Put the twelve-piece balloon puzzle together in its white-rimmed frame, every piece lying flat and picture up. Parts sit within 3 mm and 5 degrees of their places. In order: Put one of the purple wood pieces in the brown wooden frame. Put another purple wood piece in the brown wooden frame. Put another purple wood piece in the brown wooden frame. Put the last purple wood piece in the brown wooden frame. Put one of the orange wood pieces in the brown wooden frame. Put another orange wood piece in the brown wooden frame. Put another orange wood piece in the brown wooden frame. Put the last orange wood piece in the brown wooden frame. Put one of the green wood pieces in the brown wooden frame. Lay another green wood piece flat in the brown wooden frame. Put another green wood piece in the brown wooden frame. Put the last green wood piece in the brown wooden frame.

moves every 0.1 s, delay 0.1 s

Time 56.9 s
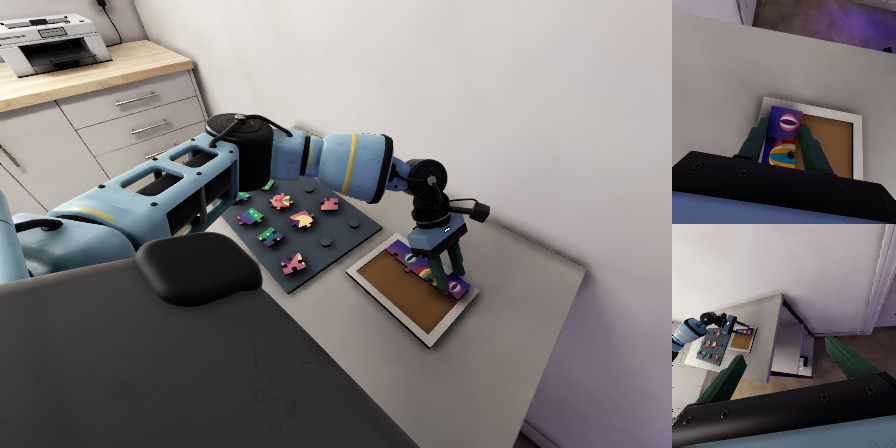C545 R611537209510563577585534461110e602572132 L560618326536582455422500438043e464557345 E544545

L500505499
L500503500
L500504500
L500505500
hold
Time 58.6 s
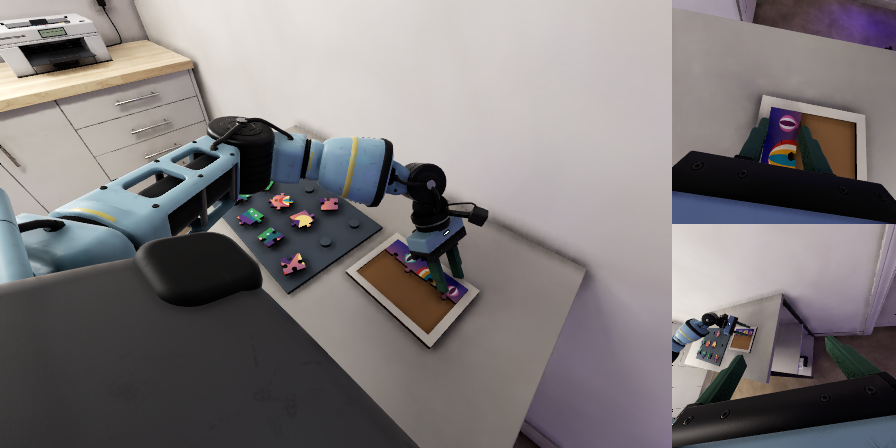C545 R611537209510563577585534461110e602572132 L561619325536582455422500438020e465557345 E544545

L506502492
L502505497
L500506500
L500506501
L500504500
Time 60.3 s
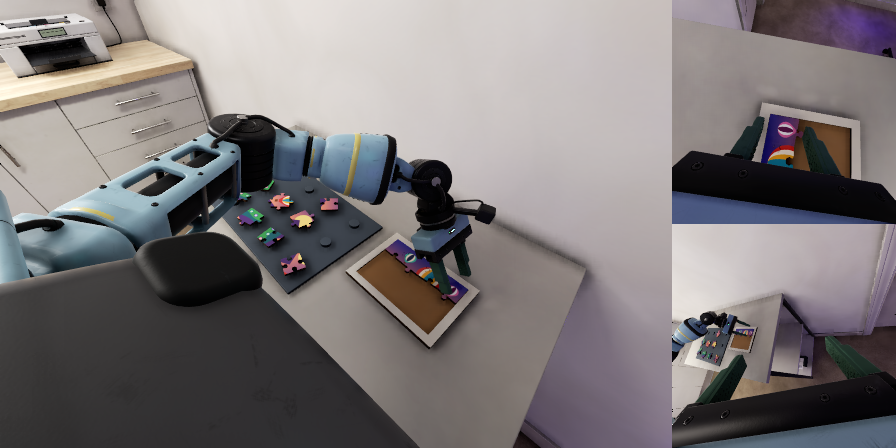C545 R611537209510563577585534461110e602571132 L561617324536582455422500437054e465556345 E544545

L483489510500491500500
L473489516500486500500e463487506
L463490523500480501500e451484505
L456491527500476501500e442487501
L452494528500475500500e441488497
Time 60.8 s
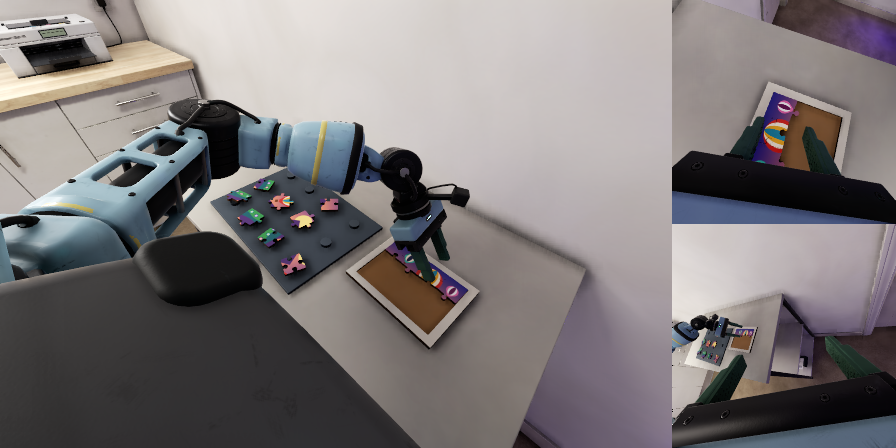C545 R612538209510563577585534461110e602572132 L545612335547582469445500416054e443550348 E544545

L451495529500474500500e442489492
L451497529500474500500
L452497530500474500500
L451499529500475501500
L451499529500475501500
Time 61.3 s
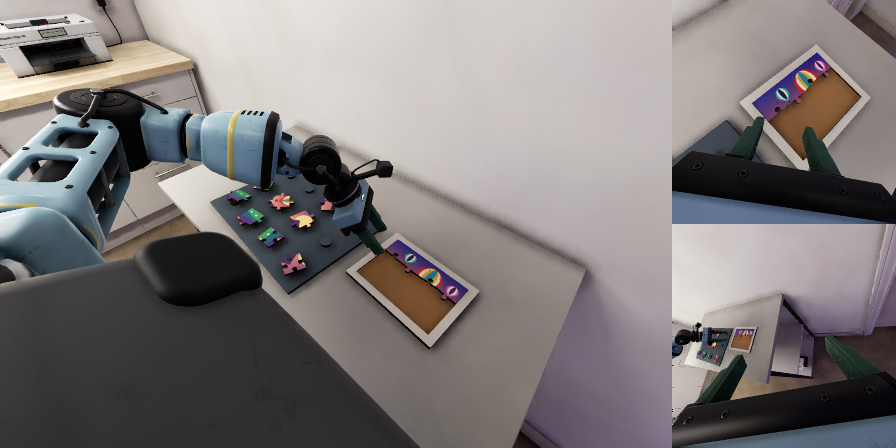C545 R611538209510563577585534461110e602572132 L518610351557582495491500400054e412547340 E544545

L451500529500474501500
L450502529500474500500
L450504530500474500500
L452505528500475501500
L459507524500479501500
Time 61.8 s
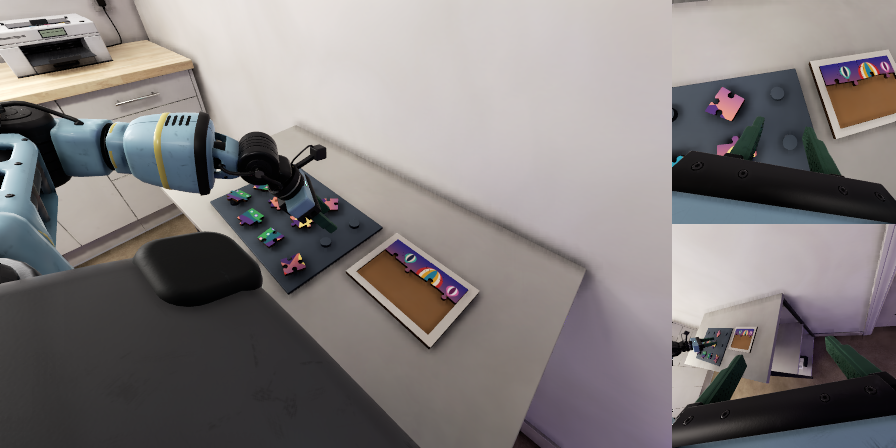C545 R611538209510563577585534461110e602572132 L494611366553582520535500406054e392546328 E544545

L466509520500483500500
L478510513500489500500
L489509507500494500500
L496506503
L499504501
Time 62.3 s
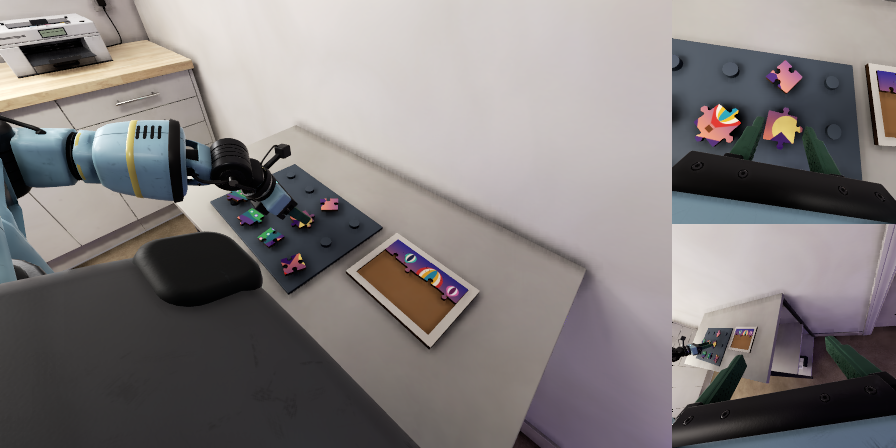C545 R611538209510563577585534461110e602572132 L481615374547582531556500417054e388546324 E544545

L500502499500500501500
L500501499
hold
hold
hold
L501504500
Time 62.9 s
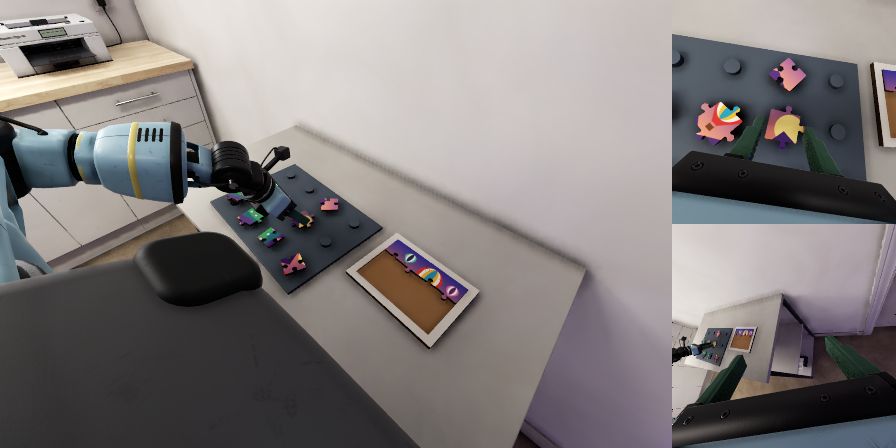C545 R611538209510563577585534461110e602572132 L480616374547583531556500417054e388546324 E544545

L501508500
L500508500
L500506501
L500503501
L500501500
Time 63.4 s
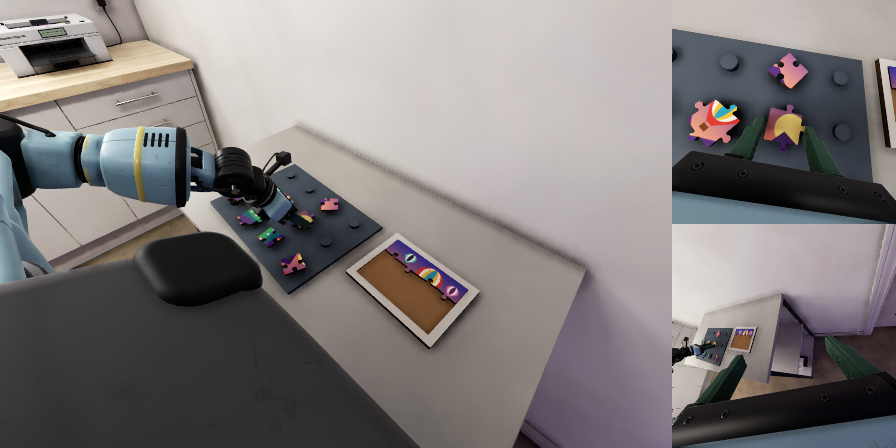C545 R611538209510563577585534461110e602572132 L481619374547583531556500417054e390546325 E544545

hold
L500500500500500500485
hold
hold
hold
L500498500
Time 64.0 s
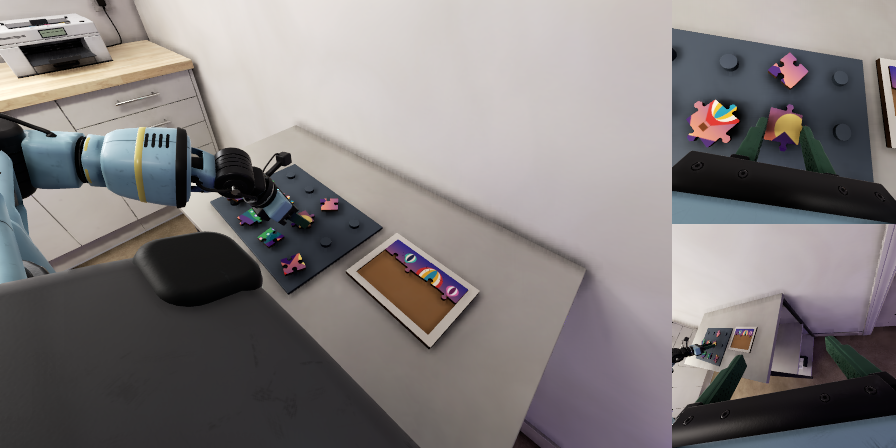C545 R611538209510563577585534461110e602572132 L481619374547583531556500417046e390547325 E544545

L500495500
L500492500500500500492
L500489500
L500490500
hold
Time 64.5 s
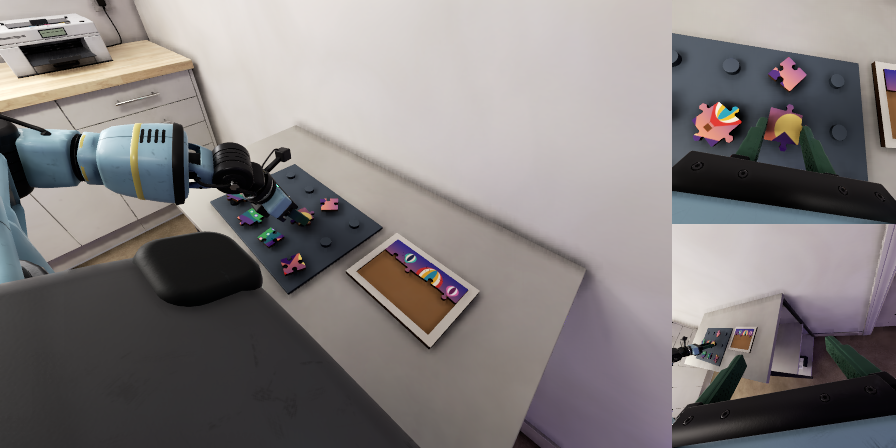C545 R611538209510563577585534461110e602572132 L481615374546583531556500417046e388546324 E544545

hold
hold
hold
hold
L504497497
L509495494500499500500
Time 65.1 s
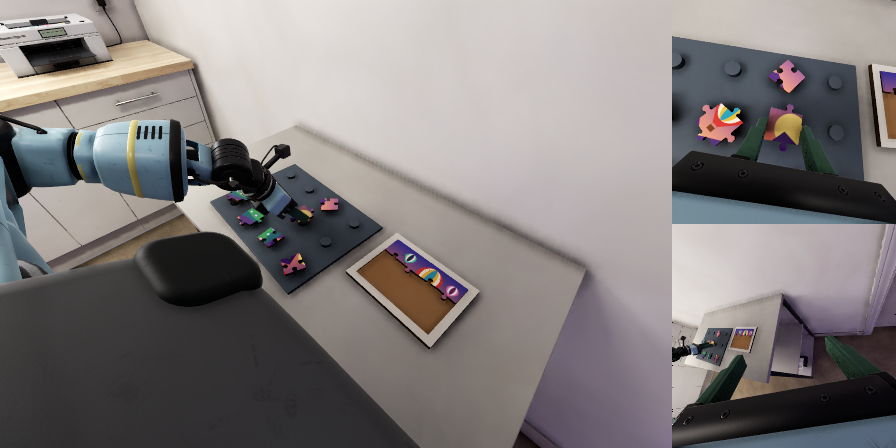C545 R611538209510563577585534461110e602572132 L481614373547583531556500417046e389546324 E544545

L519495489500498500500
L529497483500498500500
L538498476500498500500
L545500472500497500500e532501526
L548502470500497500500
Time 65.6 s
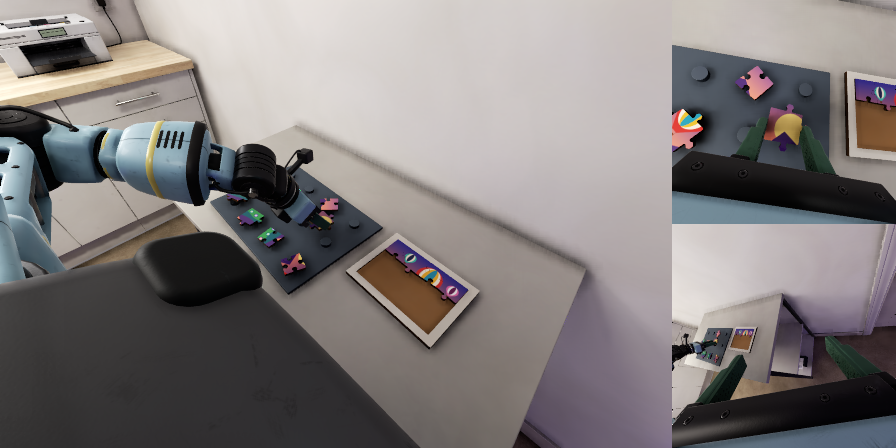C545 R612538209510563577585534461110e602572132 L498613362545583533559500419046e399547333 E544545

L548502471500497500500
L547505470499497500500
L547504471500497499500e552504522
L540506474500497500500
L533506479500498500500
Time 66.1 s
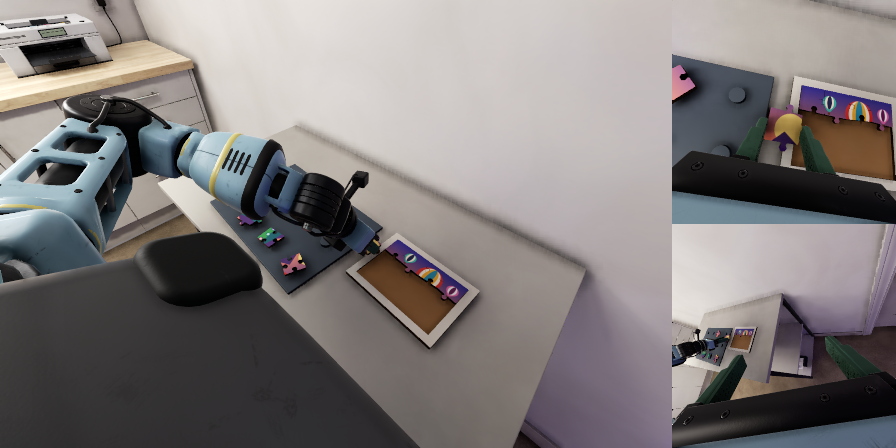C545 R611537209510563577585534461110e602571132 L523615347543583536563500423046e426549345 E544545

L522507486
L512507493500499499500
L504505497
L501503499
L500501500
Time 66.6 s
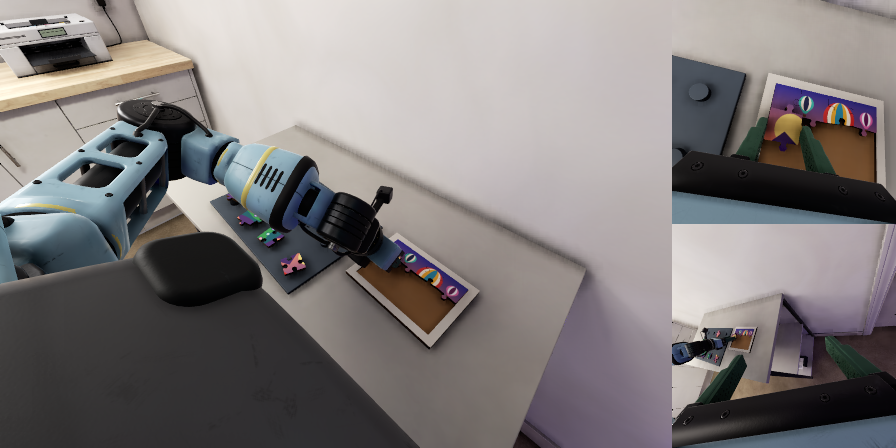C545 R611537209510563577585534461110e602572132 L529618343543582536565500424046e435552347 E544545

L500501500
hold
hold
L500500500500500501500
hold
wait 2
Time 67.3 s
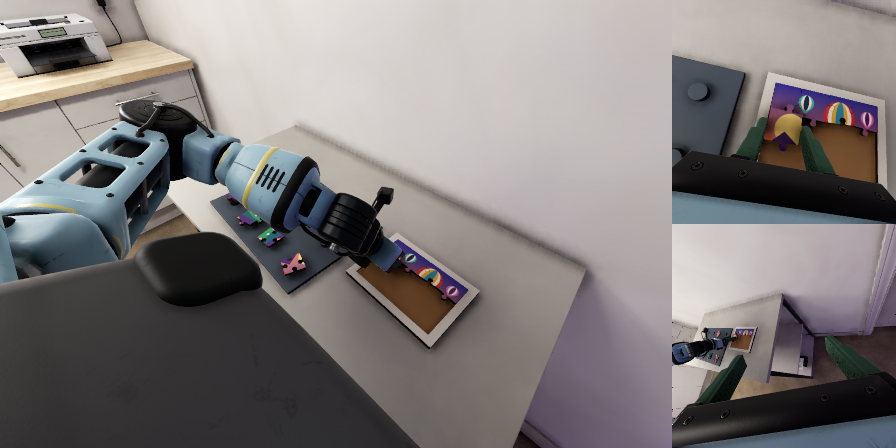C545 R611537209510563577585534461110e602572132 L529618343543583536565500424046e435552347 E544545

L499503500
L499505501
L500505501
L500503500
L500504499
L500505500
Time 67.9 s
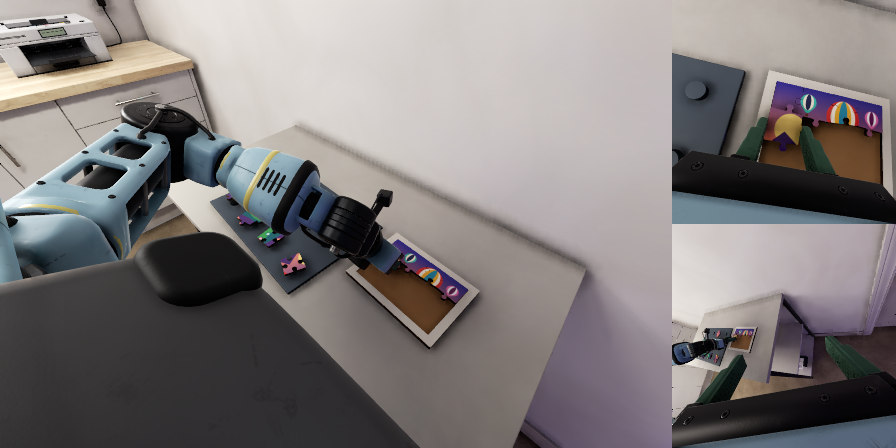C545 R611537209510563577585534461110e602572132 L529620343543583536565500424046e435553347 E544545

L500504500
hold
hold
L500500500500500500510
L500500500500500500505
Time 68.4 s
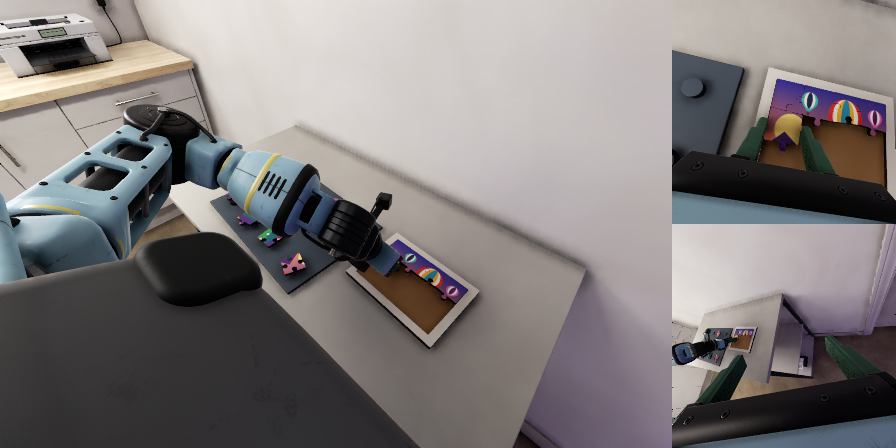C545 R611537209510563577585534461110e602572132 L529622343543583536565500424048e435554347 E544545

hold
hold
L500499500
L500495500
L501492501500500500467
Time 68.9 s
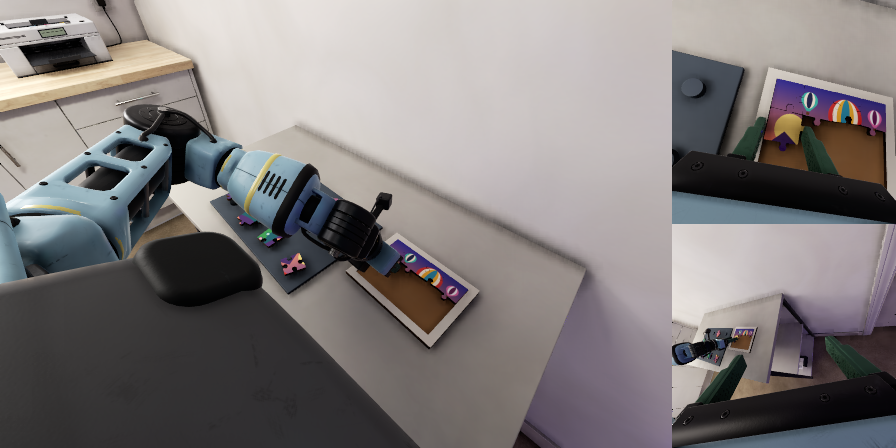C545 R611537209510563577585534461110e602572132 L529621343543583536565500424051e435554347 E544545

L504493504
L507497507e506496501
L505502505e505497501
L501505502
L500506500
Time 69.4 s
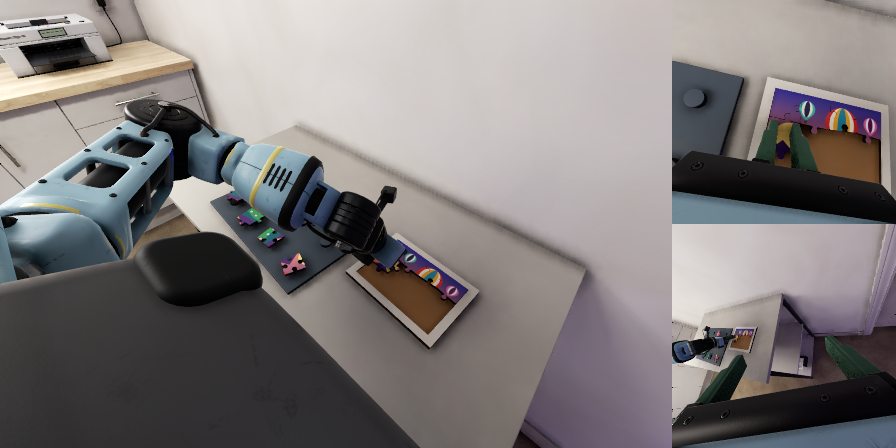C545 R611538209510563577585534461110e602572132 L531620345542583536565500424018e437552347 E544545

L500505500
L500503500
hold
L500502500
hold
L500500500500500500536
L498494498
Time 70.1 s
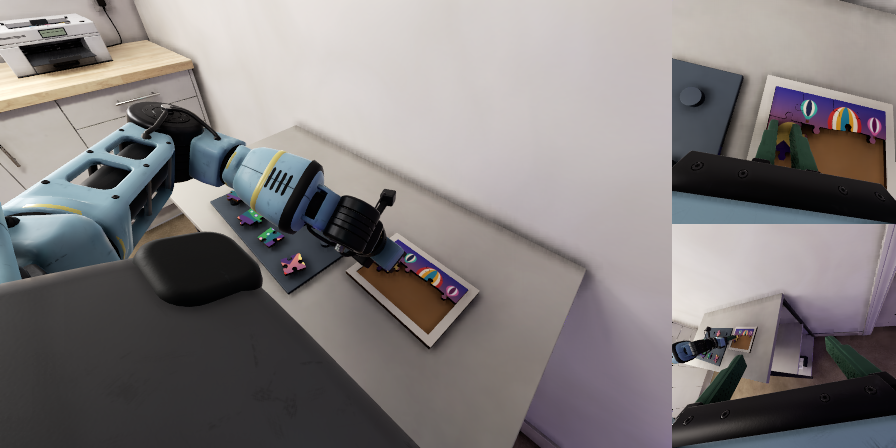C545 R611537209510563577585534461110e602572132 L531621345543583537565500424022e437553347 E544545

L496487497
L497489498
L499496499
hold
hold
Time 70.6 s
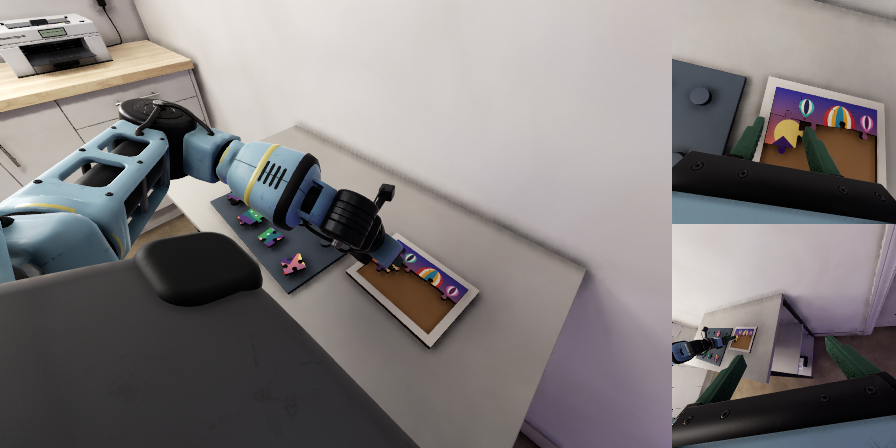C545 R611537209510563577585534461110e602572132 L530618344543583537565500424054e435552347 E544545

hold
hold
L498495500500500500496
L494490501500501500500
L483487502499503500500
L471486502499505500500
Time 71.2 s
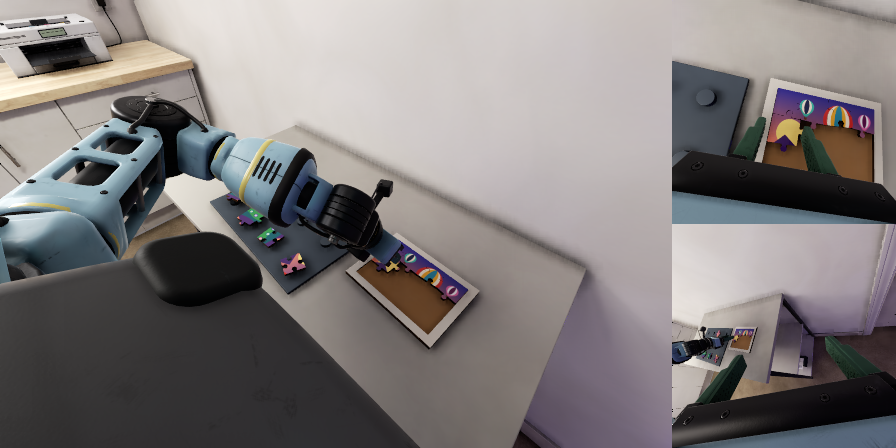C545 R611538209510563577585534461110e602572132 L526614344543583535563500422050e430550346 E544545

L460488502500506500500
L451491501500508501500
L447495498499509501500
L447497495499508501500
L447500492500508501500
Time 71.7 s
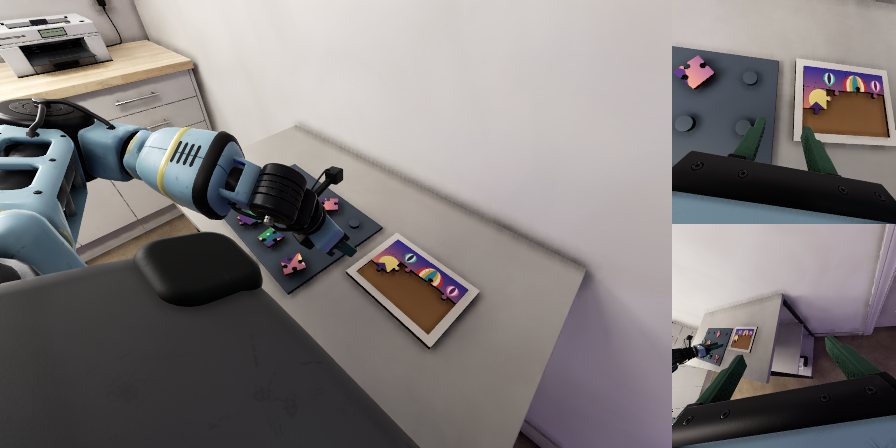C545 R611537209510563577585534461110e602572132 L498610344547584527550500414050e399547333 E544545

L449503490500508501500
L456508490499507501500e459498459
L466511491499506501500e471500467
L479511494e483501479
L490510497
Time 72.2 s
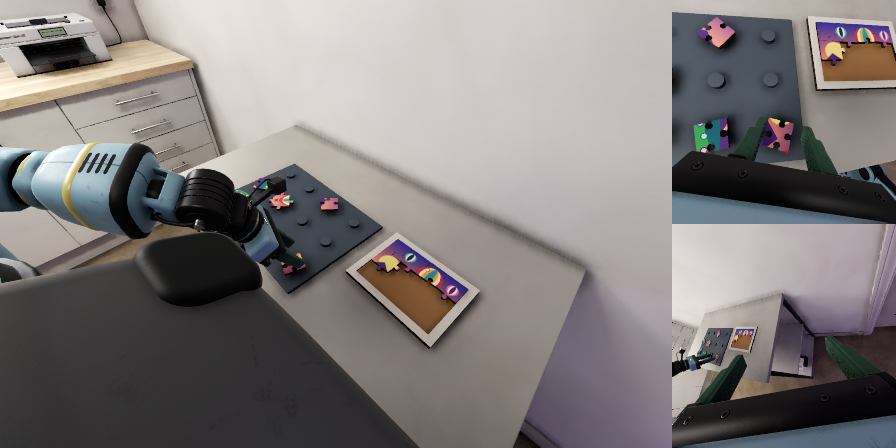C545 R611537209510563577585534461110e602572132 L479614339549584522541500409050e379546313 E544545

L497508499
L499504500
L500502501
L500501500500501500500
L500501500
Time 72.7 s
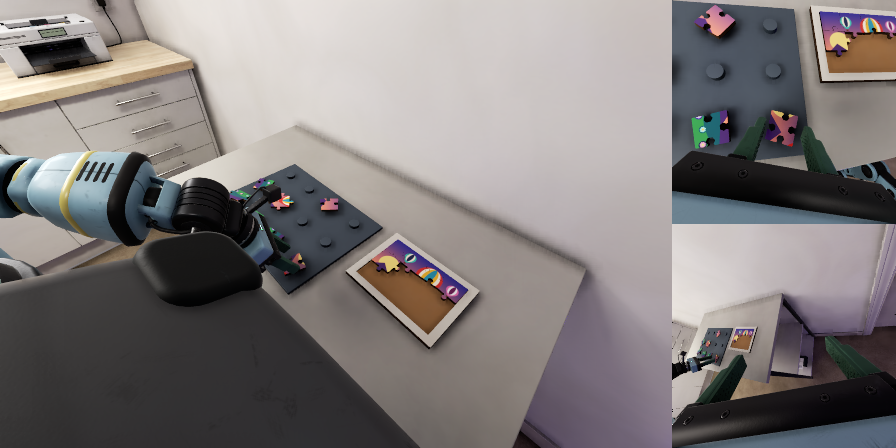C545 R611538209510563577585534461110e602572132 L479616339549584521541500409050e379546313 E544545

hold
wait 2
L500503500
L499507501
L499508501
L499506500
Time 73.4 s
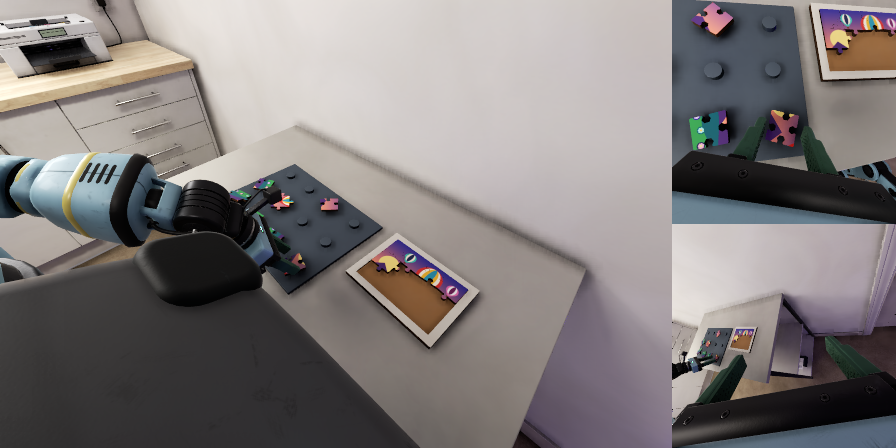C545 R611538209510563577585534461110e602572132 L478618339549584521541500409050e380546314 E544545

L500503500
hold
hold
L500500500500500500485
hold
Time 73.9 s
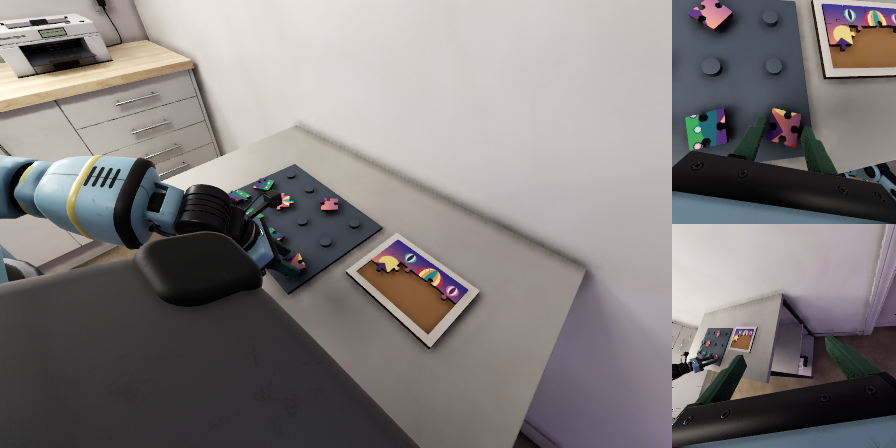C545 R611538209510563577585534461110e602572132 L478619339549584521541500409048e380546314 E544545

hold
hold
hold
L500497500500500500490
L500494500
L500490500
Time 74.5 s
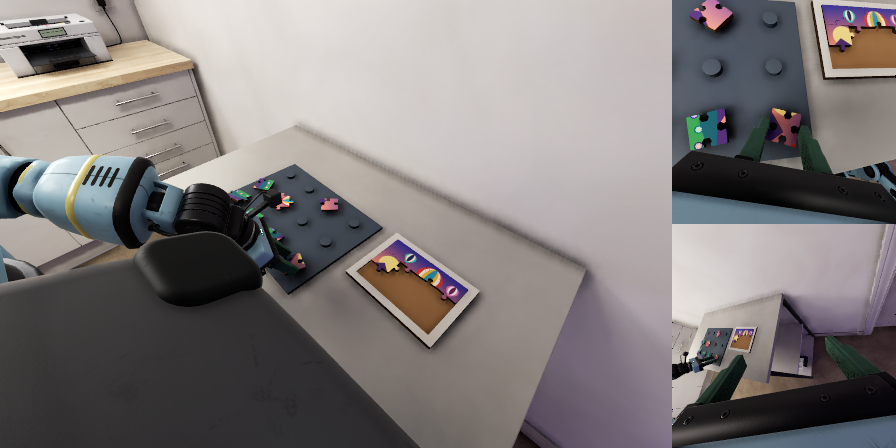C545 R611538209510563577585534461110e602572132 L478618339549584521541500409040e379546314 E544545

L500488500
L500492500
hold
hold
L504497503500497500500
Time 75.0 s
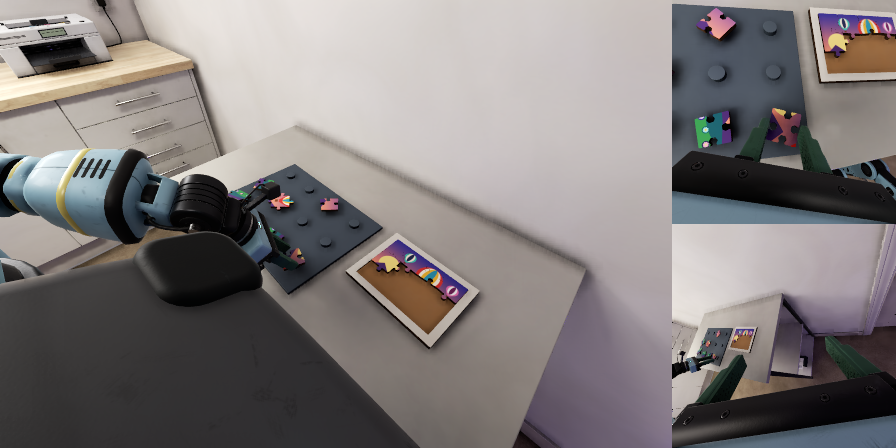C545 R611538209510563577585534461110e602572132 L478615339549584521541500409040e379546312 E544545

L509494506500493500500
L518495510500486501500
L526496514500478501500
L533497517500473500500
L537498516500470500500
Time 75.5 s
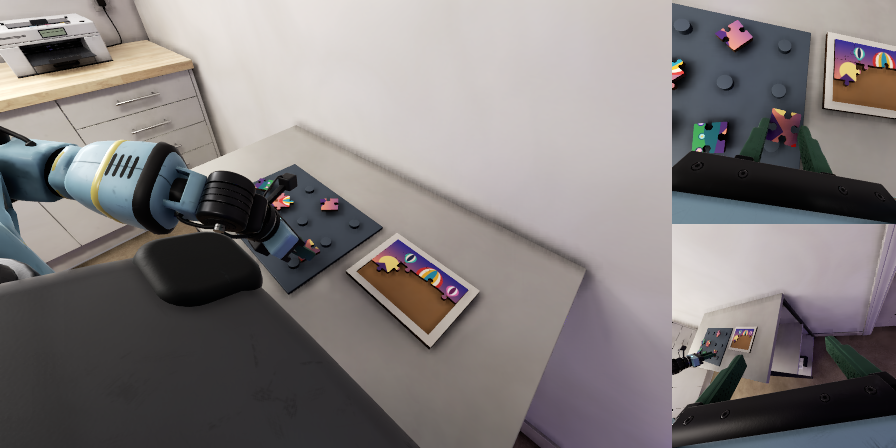C545 R611537209510563577585534461110e602572132 L489612345539585535567500426040e393547328 E544545

L539499513500466500500
L540500509501464500500e581499542
L541501504501463500500e586500533
L541501499500463500500e587504521
L540503493500463500500e584507511
